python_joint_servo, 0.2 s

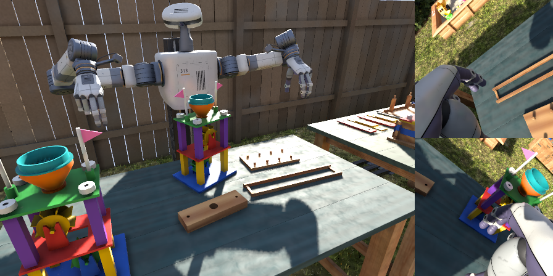R joints 108 92 -84 118 85 -78 26, 451 -429 302, 0 0 -100, 100 0 0, 70, tips 15 4 124, 24 89 126, 6 89 125, -10 40 66, -21 39 59. L joints 116 77 -94 123 80 -79 47, 481 320 303, 0 0 -100, -100 0 0, 90, tips 15 5 124, 24 -99 125, 6 -100 125, -10 -40 66, -22 -39 60. Torso joints 590. Base. Camera 1243 -389 529, -85 34 -40, 39 92 -4
right.servo_j([1.885, 1.610, -1.461, 2.058, 1.480, -1.365, 0.456])
right.gripper.move(0.070)
right.move_thumb(0.015, 0.004, 0.124)
right.move_index(0.024, 0.089, 0.126)
right.move_middle(0.006, 0.089, 0.125)
right.move_ring(-0.010, 0.040, 0.066)
right.move_little(-0.021, 0.039, 0.059)
left.servo_j([2.027, 1.342, -1.638, 2.151, 1.393, -1.386, 0.824])
left.gripper.move(0.090)
left.move_thumb(0.015, 0.005, 0.124)
left.move_index(0.024, -0.099, 0.125)
left.move_middle(0.006, -0.100, 0.125)
left.move_ring(-0.010, -0.040, 0.066)
left.move_little(-0.022, -0.039, 0.060)
torso.move(0.590)
base.move(0.000, 0.000, 0.000)

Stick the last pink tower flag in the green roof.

right.servo_j([1.872, 1.690, -1.439, 1.977, 1.526, -1.358, 0.291])
right.move_thumb(0.015, 0.005, 0.124)
right.move_index(0.024, 0.090, 0.126)
left.move_thumb(0.015, 0.005, 0.125)
left.move_index(0.023, -0.099, 0.126)
left.move_middle(0.006, -0.099, 0.125)
